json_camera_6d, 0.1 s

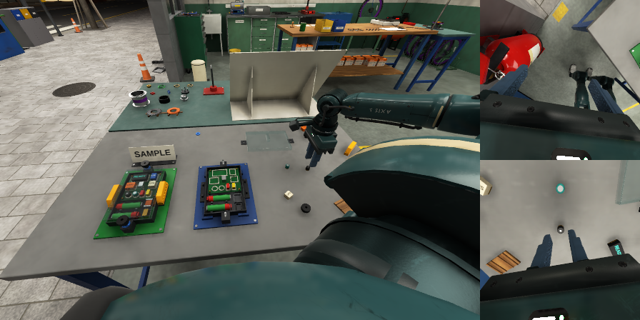R 246 -2 616, 1 72 69, -10 -69 72, 30. L -568 185 156, 0 72 69, 80 -42 43, 110. Base. Head -37 44. Camera 479, 0 -72 -69
{"right": {"position": [0.246, -0.002, 0.616], "rotation": [-0.995, 0.074, -0.068, -0.100, -0.690, 0.717], "gripper": 0.030}, "left": {"position": [-0.568, 0.185, 0.156], "rotation": [-0.597, -0.557, 0.577, 0.802, -0.415, 0.430], "gripper": 0.110}, "base": [0.000, 0.000, 0.000], "head": [-0.640, 0.768]}

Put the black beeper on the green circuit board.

{"right": {"position": [0.246, 0.001, 0.619], "rotation": [-0.995, 0.074, -0.068, -0.100, -0.690, 0.717], "gripper": 0.030}, "left": {"position": [-0.568, 0.185, 0.156], "rotation": [-0.598, -0.557, 0.577, 0.802, -0.415, 0.430], "gripper": 0.110}, "base": [0.000, 0.000, 0.000], "head": [-0.640, 0.768]}
